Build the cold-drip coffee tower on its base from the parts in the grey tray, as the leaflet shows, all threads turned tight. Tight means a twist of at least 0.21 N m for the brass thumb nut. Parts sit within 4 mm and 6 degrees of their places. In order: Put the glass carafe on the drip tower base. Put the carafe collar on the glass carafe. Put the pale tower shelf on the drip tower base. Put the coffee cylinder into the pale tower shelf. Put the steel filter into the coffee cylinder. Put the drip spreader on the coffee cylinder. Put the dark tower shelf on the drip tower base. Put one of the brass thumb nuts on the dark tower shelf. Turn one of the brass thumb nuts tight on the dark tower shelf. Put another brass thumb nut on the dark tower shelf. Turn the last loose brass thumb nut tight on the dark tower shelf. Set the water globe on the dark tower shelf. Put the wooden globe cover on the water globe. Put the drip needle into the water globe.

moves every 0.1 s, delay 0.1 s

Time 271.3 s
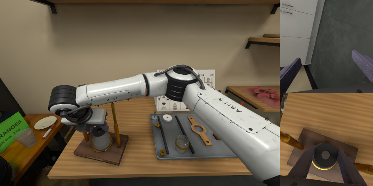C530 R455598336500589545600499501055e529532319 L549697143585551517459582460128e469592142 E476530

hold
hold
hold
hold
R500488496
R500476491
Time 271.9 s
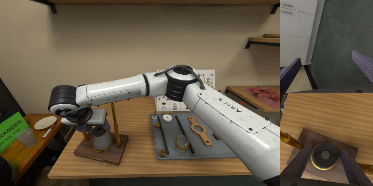C530 R455598336500589545600499501071e529532319 L549697143585551517459582460128e469592142 E476530

R502474483497500500500
R507479476494500500500
R519486468492499499500
R531492463490499499460
R542498471488499500460
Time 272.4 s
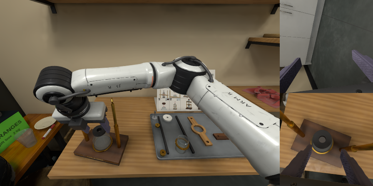C530 R461586322500593536600499502071e532526319 L550697142585550517459582460128e469592142 E476530

R551504485488499500460
R554508498490499499469e555507510
R554509506491499499500
R553509511492499499500
R552509515493500499500
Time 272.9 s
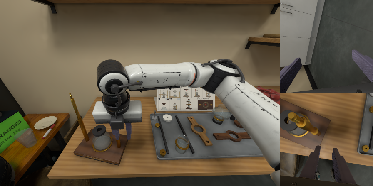C530 R488589318499598519600500505030e558530325 L550697143585551517459582460128e469592142 E476530

R551509518494500499500
R550509519495499499500
R550509520495499499500
R550508521496500499500
R549508522496500499500
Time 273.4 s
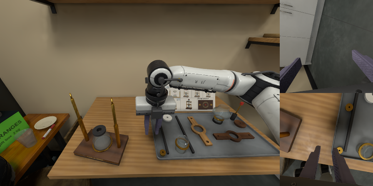C530 R516593329499600509600501506030e588537319 L549697142585551517459582459128e469592142 E476530

R549508522496500499500
R549508522497500499500
R549508523498500499500e528501478
R549508522497500499500
R549508522
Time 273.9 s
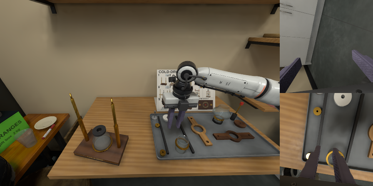C530 R542598341500600502600500506030e608540307 L549697142585551517459582460128e469592142 E476530

R549509523499499499500
R549508523499499499500
R548509522
R546510521
R536512516
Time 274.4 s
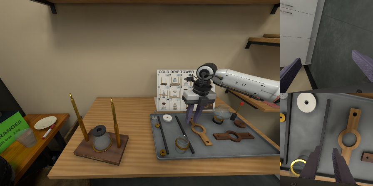C530 R569603353500600499600500507030e618542297 L549697143585551517459582460128e469593142 E476530

R525511511
R513507505
R504502502
hold
hold
R497511501
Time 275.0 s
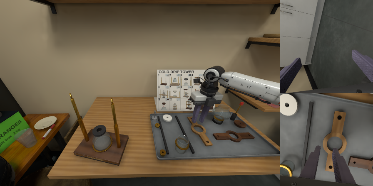C530 R579607357500600500600500507030e620543295 L550697143585550517459582460128e469593142 E476530

R496523502
R498531502
R499533501
R500528500
R500520500
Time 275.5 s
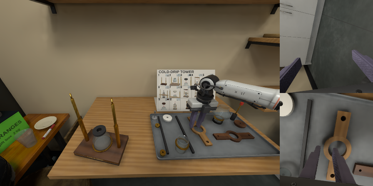C530 R577619358500600500600500507030e619545296 L549697142585551517459582460128e469593142 E476530

R500510500
R500503500
hold
R500500500500500500470
hold
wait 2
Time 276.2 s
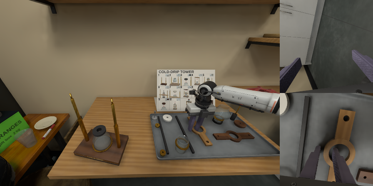C530 R577624358500600500600500507030e619546296 L549697142585551517459582460128e469593142 E476530

hold
hold
hold
hold
R500487500
R499474500500499500500
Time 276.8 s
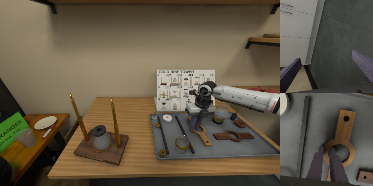C530 R577624357500600500600500507015e619546296 L549697142585551517459582459128e469593142 E476530

R489469498500495500500
R477471496500489500500
R464473496500485500500e489493515
R455474497500483500500e482493522
R450477498500482500500e476494524
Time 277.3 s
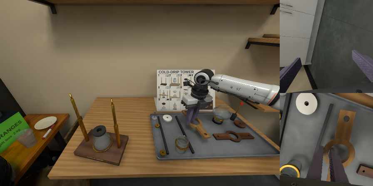C530 R566608356500600500597500524015e617544299 L549698143585551517459582460128e469593143 E476530

R448480498499482500500e472494526
R447482499500483500500e468492526
R447483500500483500500
R447483500500482501500
R446483499500482501500
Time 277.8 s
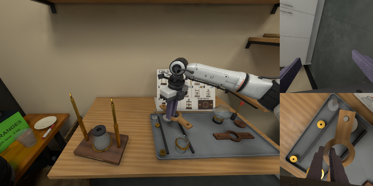C530 R540598356501600500585499552015e601540313 L549697143585550517459582460128e469592142 E476530

R447484498500483501500
R447482497500483500500
R449479495501484500500
R450477494501485500500
R451475492500486501500
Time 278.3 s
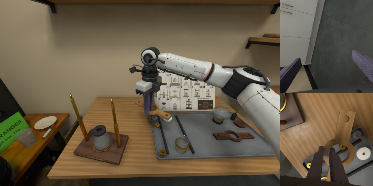C530 R511588354500600500564500577015e578535323 L550697142585550517459582459128e469592142 E476530

R452473490500486501500
R454471488500487500500e458476498
R456470487501488500500e458471494
R457468485501489501500e459473491
R459466484500489501500e459473487
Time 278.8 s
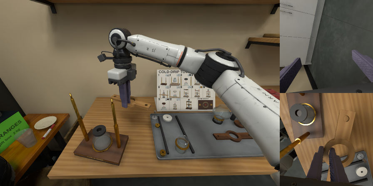C530 R483571347500600500540500591015e553524323 L550697143585550517459582460128e469592142 E476530

R460465484500490500500e458473482
R461464483501491500500
R463464481501491500500
R465465481500493501500
R472472484500496501500
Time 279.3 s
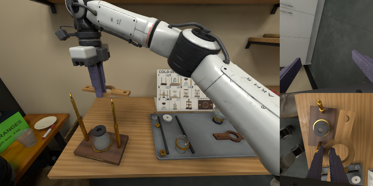C530 R462552338500600500523500597015e529511313 L549697142585550517459582460128e469592142 E476530

R479481488
R489491494
hold
hold
hold
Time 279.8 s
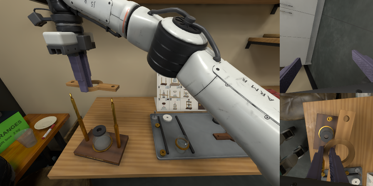C530 R454545333500600500521500598015e517508303 L550697143585550517459582460128e469592142 E476530

hold
R498503487500499500500
R498507477
R499510481501499499500e513496506
R499513489e509498504
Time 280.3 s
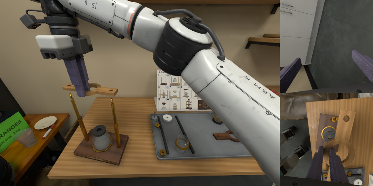C530 R454547327500600501520499598015e520508306 L549697142585551517459582460128e469592142 E476530

R499517495
R500519499
R501517501
R500517500
R500523500
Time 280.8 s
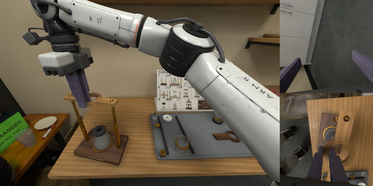C530 R453557326500600501520499598015e523510309 L549697143585551517459582460128e469593142 E476530

R500531500
R500535501
R500537500
R500536500
R501533500
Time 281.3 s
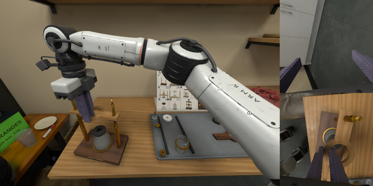C530 R453572326500600501520499598015e526517314 L549697142585551517459582459128e469593142 E476530

R501525500
R500516500
R500507500
hold
R500500500
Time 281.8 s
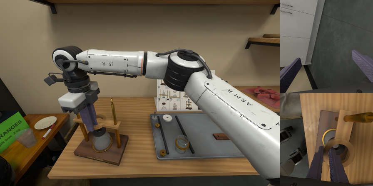C530 R454584326500600501520499598015e528522317 L549697142585551517459582459128e469593142 E476530

hold
R500500500500500500515
hold
hold
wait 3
R500489500
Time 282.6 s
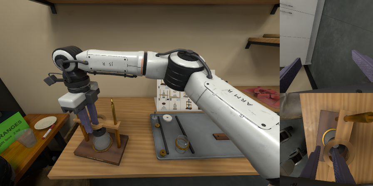C530 R454584326500600501520499598030e528522317 L549697143585551517459582460128e469593142 E476530

R500478501500501501500
R501478505500505502500
R505483512500511502500
R513486524501518503500
R520488533502523504540
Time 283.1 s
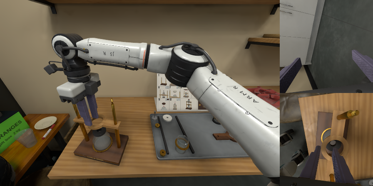C530 R455576328498600501528500596030e529519316 L550697143585550517459582460128e469593142 E476530

R528491536503524505540
R533494534503525505540
R537496529503525504540
R540498524504525503536e542494503
R543501518504525503500
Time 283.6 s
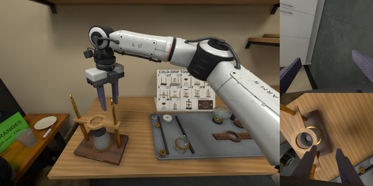C530 R468571344492599507564500577048e547517320 L549697142585551517459582459128e469593142 E476530

R545503512504525503500
R546505507504525503500
R548506502504525502500
R549507497505525501500
R550509493505525500500
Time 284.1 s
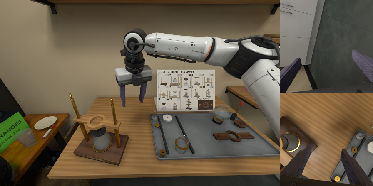C530 R495573352492598520594500534074e572516319 L549697142585551517459582459128e469593142 E476530

R551511488505525500500
R551513485505525500500e538504485
R550513482504525499500
R549514479504525499500
R548515477504525498500
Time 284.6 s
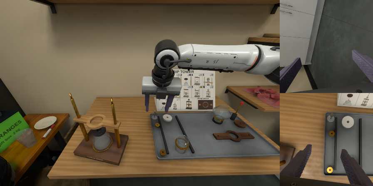C530 R522579345504595531599500488074e594518312 L549697143585551517459582460128e469592142 E476530

R547517476504524497500
R543519476504524497500
R538519477504524497500
R528517483503519497500e507505496
R517513490501513498500
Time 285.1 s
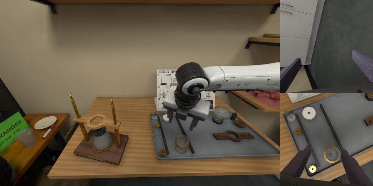C530 R544587334520592534586501449074e607525305 L549697142585551517459582459128e469592142 E476530

R507507495
R502503498500502499500
hold
hold
R499511500499500500500
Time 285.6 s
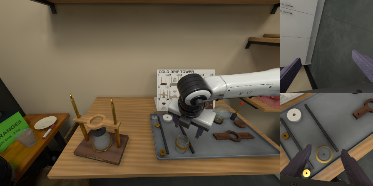C530 R551592329527590533577500436074e608526305 L549697142585551517459582460128e469592142 E476530

R498524501
R499532501
R500534500
R500528499
R499519500
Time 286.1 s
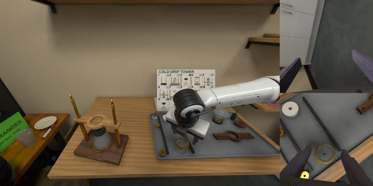C530 R551605330528591532576499435074e606530307 L549697143585551517459582460128e469592142 E476530

R500510500e498499501
Re498496500
R500500500
R499500500500500500460
R500500500500500500460
